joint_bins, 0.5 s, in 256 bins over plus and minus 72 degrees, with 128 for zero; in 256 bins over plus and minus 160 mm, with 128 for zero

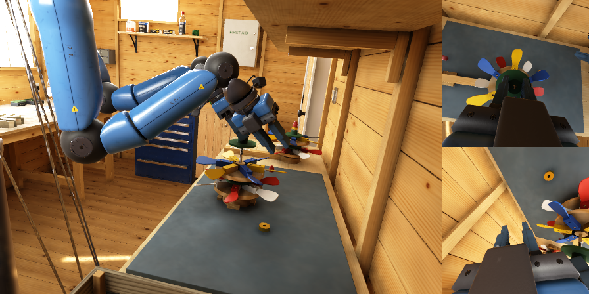R joints 20 -2 129 0 -84 126, 506 -371 255, 64 -23 -73, -35 76 -55, 30. L joints -41 23 94 3 -78 -4, 538 -194 234, 43 -45 -78, -71 -70 0, 29. Torso joints 836. Base. Camera 16 -865 432, 53 80 -27, 84 -53 8

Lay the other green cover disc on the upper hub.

128 128 128 128 128 128 81 128 128 120 128 132 127 0 128 128 128 128
